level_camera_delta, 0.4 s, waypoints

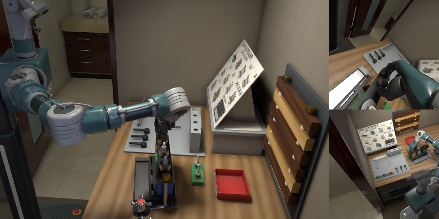R 5 598 904, 0 100 1, -26 -1 97, 34, tips 15 26 124, 24 75 125, 6 75 125, -10 40 66, -21 39 59. Base. Camera 750, 1 47 88, 100 -2 0

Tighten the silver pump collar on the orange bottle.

R500500501499528500478t502529489i499483497m499484495r500500495l501501496 B500500500
